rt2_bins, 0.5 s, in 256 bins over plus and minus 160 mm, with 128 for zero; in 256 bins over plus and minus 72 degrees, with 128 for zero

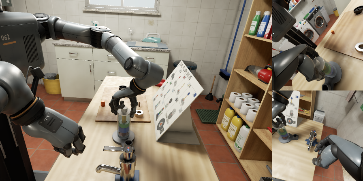R 408 -280 190, -16 36 -92, 97 -12 -21, 22, tips 17 28 124, 25 66 125, 6 66 125, -13 40 67. L 521 -13 132, -1 -4 -100, 94 -34 1, 50, tips 18 -12 123, 27 -79 125, 6 -78 125, -14 -43 57. Base. Camera 601 -622 520, -5 91 -42, 100 8 5

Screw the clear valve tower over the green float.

0 128 128 128 128 128 128 197 128 128 128 128 128 128 128 128 128 128 128 128 129 128 132 127 128 95 95 127 139 128 129 120 128 128 119 128 128 128 129 128 128 128
